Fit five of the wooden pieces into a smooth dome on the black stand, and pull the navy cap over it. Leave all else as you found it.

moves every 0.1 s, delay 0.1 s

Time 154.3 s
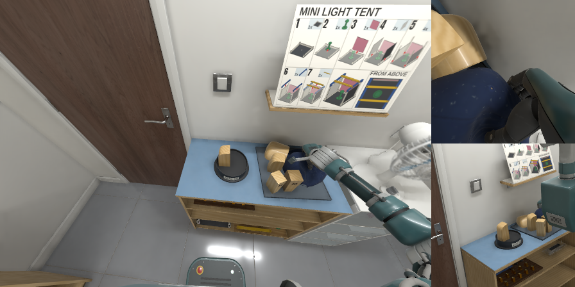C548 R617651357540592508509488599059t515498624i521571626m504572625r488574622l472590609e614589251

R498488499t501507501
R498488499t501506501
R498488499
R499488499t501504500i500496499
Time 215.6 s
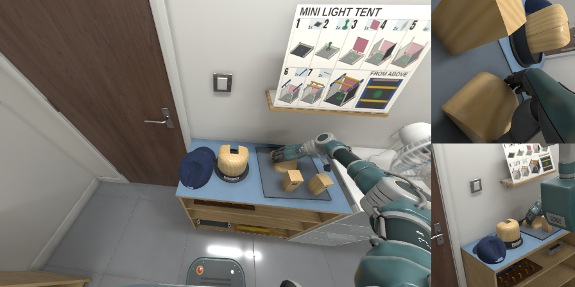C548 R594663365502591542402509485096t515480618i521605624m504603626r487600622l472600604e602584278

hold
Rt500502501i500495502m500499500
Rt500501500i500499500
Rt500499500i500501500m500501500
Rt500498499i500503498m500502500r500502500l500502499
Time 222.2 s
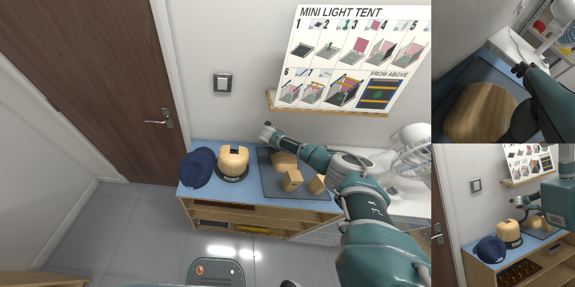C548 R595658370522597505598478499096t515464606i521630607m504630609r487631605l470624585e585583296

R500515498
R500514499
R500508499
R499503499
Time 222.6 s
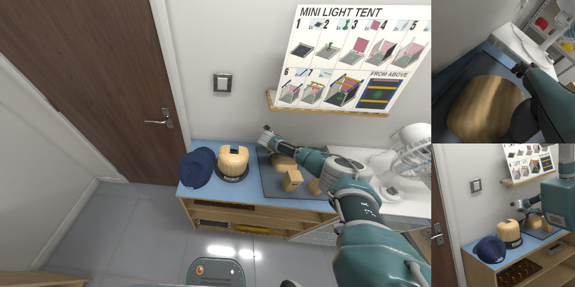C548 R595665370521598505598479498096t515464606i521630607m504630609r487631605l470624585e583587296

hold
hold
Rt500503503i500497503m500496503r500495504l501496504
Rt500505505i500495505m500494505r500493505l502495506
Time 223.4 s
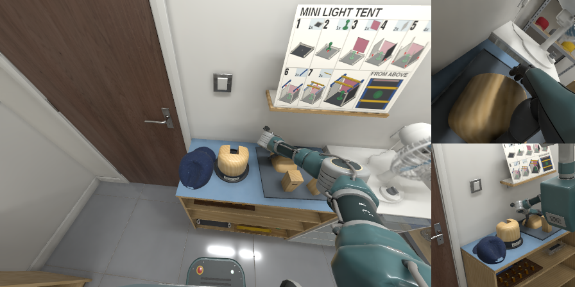C548 R595666370521598506598479499096t515469612i521624612m504623614r487623611l472615594e582587296

Rt500503502i500496504m500495504r500495503l500495504
Rt500503502i500496503m500495503r500495504l500495503
Rt500503502i500494504m500494503r500495503l500495503
Rt500504503i500493504m500495503r500496503l500495503
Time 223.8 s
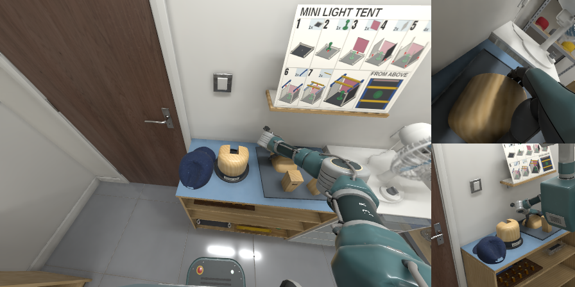C548 R595666370521598506598479499096t515474615i521617618m504616620r487616617l472608599e582587296

Rt500505503m500496503r500494503l500496503
Rt500505503i500499500m500496503r500495503
Rt500505503m500495503r500495503
Rt500499500m500495503r500496502l500499501
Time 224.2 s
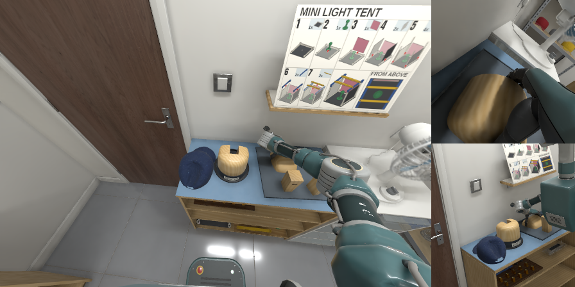C548 R595666370521598506598479499096t515478618i521614619m504611623r487610620l472604602e582587296

Rt500499499i500501500m500495502r500500499l500499501
Ri500501500m500494501r500501499
Rt500503501m500499500r501500500l500501500
Rt500512504i500497501m500498500r500501500
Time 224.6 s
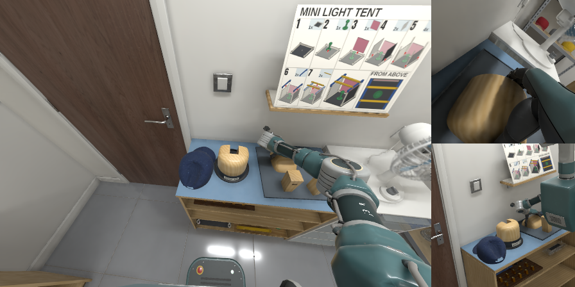C548 R595666370521598506598479499096t515477617i521615619m504607625r487610619l472603603e582587296

Rt500518506i500493502m500496501r500499500
Rt500520506i500491503m500492501r500497501
Rt499517504m501490501r500495501
hold
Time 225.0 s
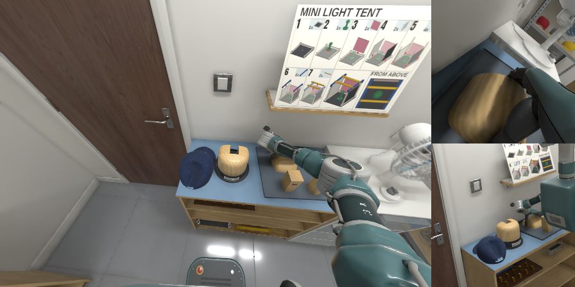C548 R595666370520598506598480499096t516482620i521613619m504609625r487611619l472603603e583587296

Rt498516504
Rm500490502r501498501
hold
R499499499500498499500
R498499498500491499500t497516503m501490501r500496501
R497499497500484499500e518493491
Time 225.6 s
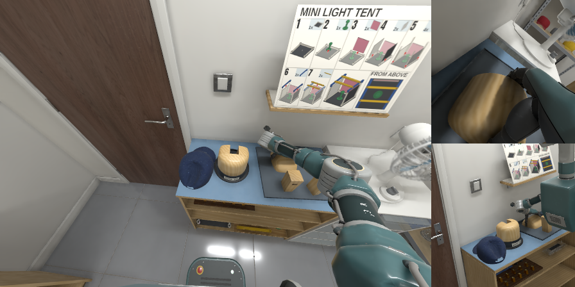C548 R595666370520598506598480500096t516482620i521613619m503608625r488611619l472603603e583587295

R497499495500481499500
R497499496500480499500t494514503
R497499497500480499500
R497499497500480499500
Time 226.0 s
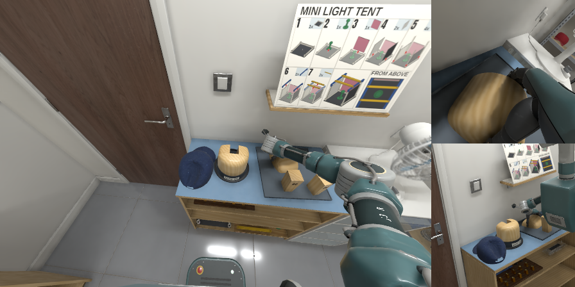C548 R594665369517598511594480527096t517483621i521613619m504609625r488610619l472603603e594583289

R497498496500480499500
R497498496501480499500
R498498497501480499500e515491487
R498499497500480499500
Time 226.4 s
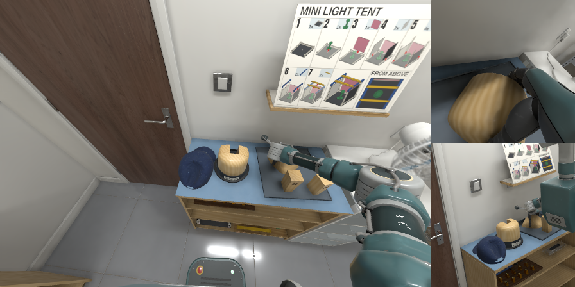C548 R593665368514598515584480550096t516482621i521613619m504608625r488610619l472603603e599581284

R497499498500480499500
R497499497500481500500t495513503r501497501
R497498497501481500500
R497498497501480500500
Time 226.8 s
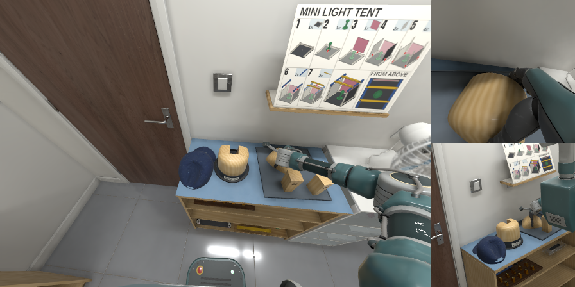C548 R592665368509598518567481572096t515483621i521613619m504608625r488610619l472603603e605578279

R497498497501480499500
R497498498501480499500t497513503m501490502e508492492
R497498498501481500500
R497498498500481500500
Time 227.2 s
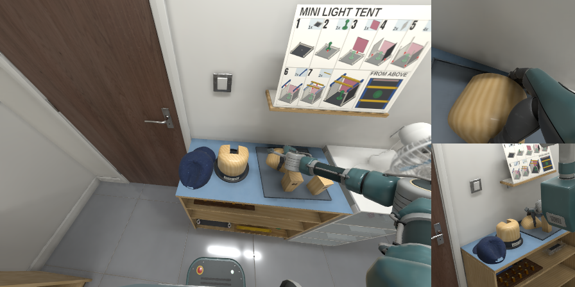C548 R591664367503598520544481588096t514482620i521612620m504608625r488610619l472603603e609575274

R498499497500480500500t498512502r500497501
R497498498501480500500
R497498498501481500500
R496498498501481500500
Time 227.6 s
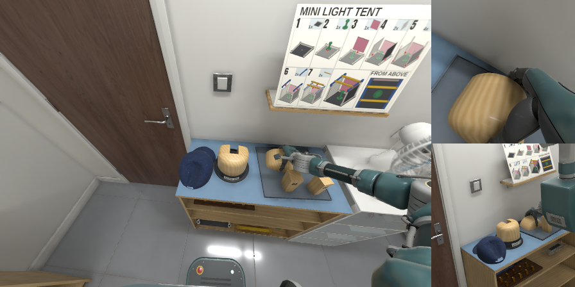C548 R590664366497598519518481597096t515483621i521612620m504608625r488609620l472603603e612572272

R497498498501480500500t497511502m500489501r500496502
R497498498501480500500
R497498498501480500500
R497498499501482500500t497511502r500494502
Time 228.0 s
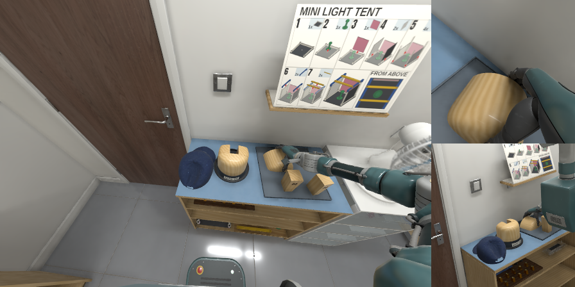C548 R588664366490598518486481597096t516484621i521612620m504608625r488609620l472603603e611567273

R498498499501489500500
hold
hold
hold
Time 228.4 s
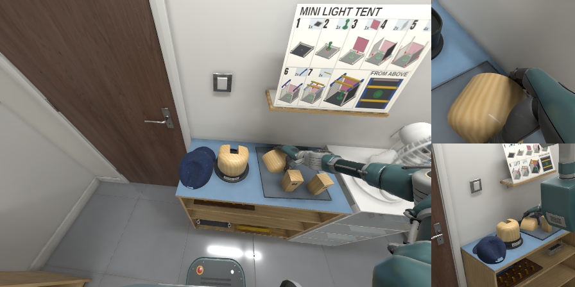C548 R588663365488598516473481594096t516484621i521612620m504608625r488608621l472603603e611566275

R495497497501493500500
R491496495501485500500
R489496493501481500500
R488498492500480500500
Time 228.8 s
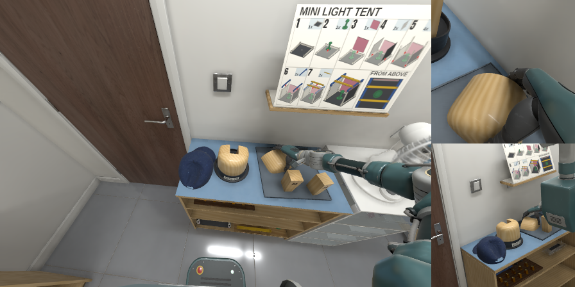C548 R586663365487598515464481591096t516484621i521611620m504607625r488608621l472603603e610565276

R488498492500480500500
R488498493501480500500e494506507
R488499493501480500500i500495502m501489502r500495502e493508508
R488499492501480500500e492508510
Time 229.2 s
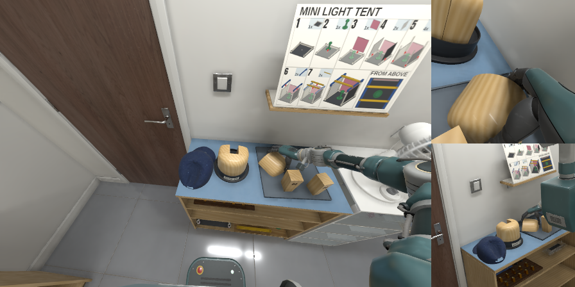C548 R582662362483598510439482577096t515485621i521610621m504607625r488607621l472603603e608565279

R488499492500480500500e491508510
R488499492500482501500t498511502r500494502e491508510
R487499491500487501500
R486499490501492501500
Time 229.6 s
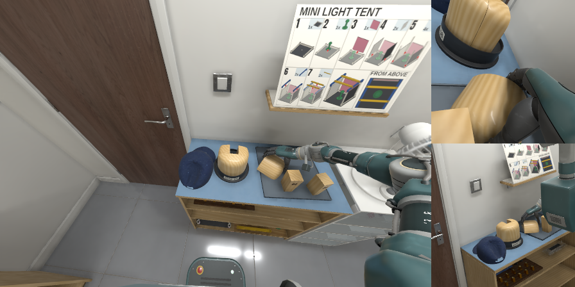C548 R577662358481598505420482557096t515484621i521610621m504606626r488607622l472603603e605566283

R486500489501495500500
R487499489501497501500
R487499489500497501500
R487500489500497501500
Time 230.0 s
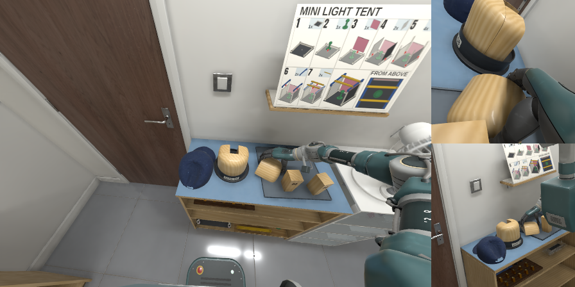C548 R572662354481598503415482549096t515484621i521610621m504606626r488607622l472603603e605565283

R486500489501497501500
R487500488501497501500e504506494
R487500488501497501500e504505493
R487500488500497501500e503502494
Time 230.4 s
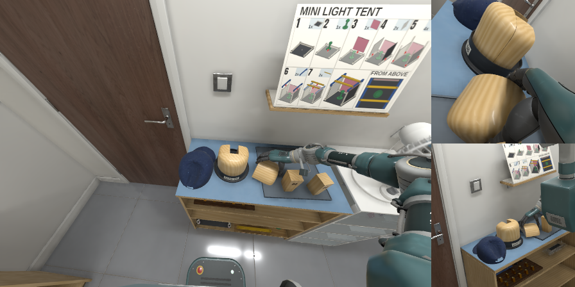C548 R567662350481598502413482545096t515484621i521609621m504606626r487607622l472603603e607565281

R487500489500497501500t500511502
R487500490501497501500
R487500489501497501500
R487500488
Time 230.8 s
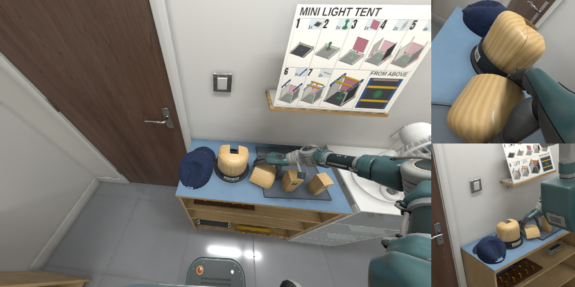C548 R562662346481598501410482541096t516484621i521609621m504606626r487606622l472603603e608564280

R488500487500501501500
R489500486500504501500
R489501486501507501500
R490501485501510501500
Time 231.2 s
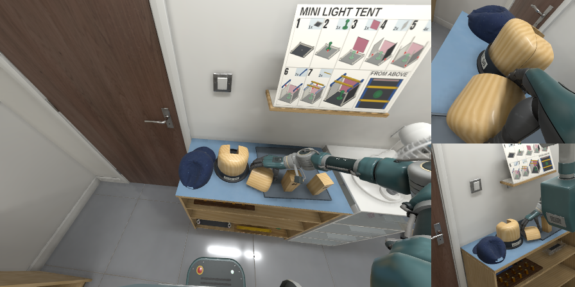C548 R558662341481598501411483543096t516484621i521609621m504606626r487606622l472603603e610563277

R490501485500511501500
R491501485500511501500
R493502490
R496502495501503502500
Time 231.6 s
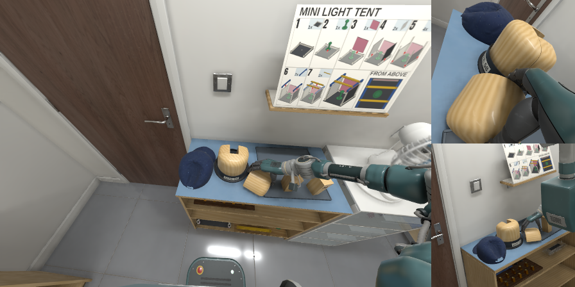C548 R555662336482598504417483554096t515484621i521609621m504606626r487607622l472603603e612562273

hold
hold
R495502494501505501500
R491502490501509501500
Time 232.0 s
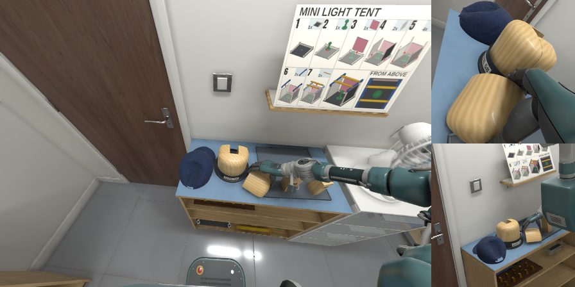C548 R554662336482598504419482555096t515484621i521609621m504606626r487607622l472603603e613562273

R488502487501511502500
R487502487501511502500
R487502487501511502500
R487502487501512502500
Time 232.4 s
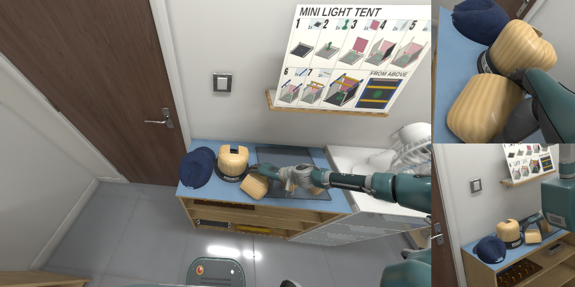C548 R551662332483598507427483566096t514484620i521609621m504606626r487607622l472603603e614562270

R487503488501513502500t502512503m500490501r501494501
R487503488501514502500
R487503489501514502500
R488502489501515502500
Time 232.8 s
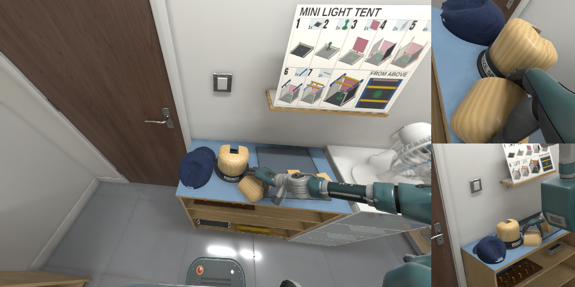C548 R545663327484598510441482579096t517483621i521610621m504606626r488606622l472603603e616567264

R489502489501515501500
R489502488501515501500
R488503489501516501500
R487504489500517501500t497512502r501496501
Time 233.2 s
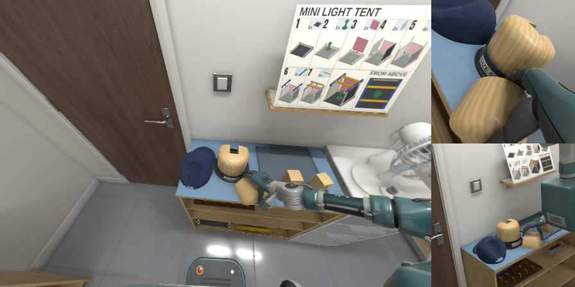C548 R541663323485598513458482589096t517483621i521610621m504606626r488606622l472603603e616574261

R488504489500517501500
R489504488501518500500e493517503
R489504488501519500500e492518505
R489505487500519501500e490520506
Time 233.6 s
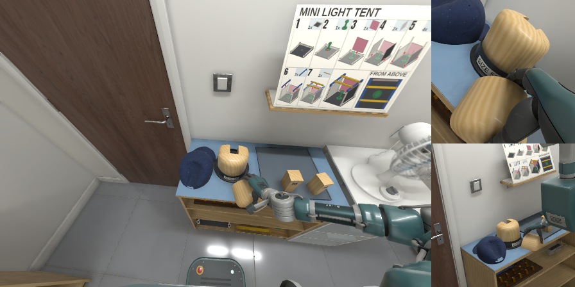C548 R538664320488598515478482596096t515484621i521610621m504607626r488608621l472603603e614579262

R490504488500519501500t499512503i500494502m501487501r501494502l500499500
R491504488500518500500
R494503492500512500500
hold
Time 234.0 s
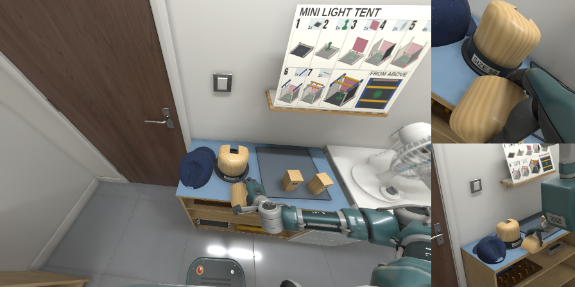C548 R534665316491598518504482598096t515484621i521608622m504605626r488606622l473600605e610587265

Ri500497501m500490501r499497501l499504498
hold
hold
R500504500495500500500
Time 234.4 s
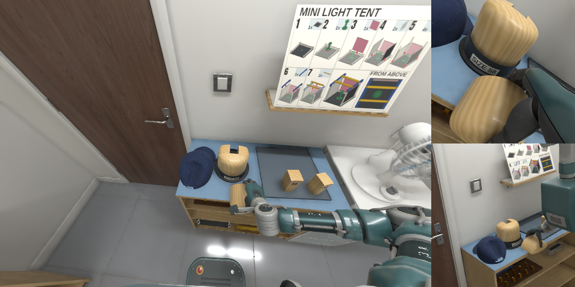C548 R533665315492598518508482598096t514484621i521608622m504605626r488606622l472602603e609588265

R500504502491500500500t501513503r500496501
R500504501492501500500
hold
hold
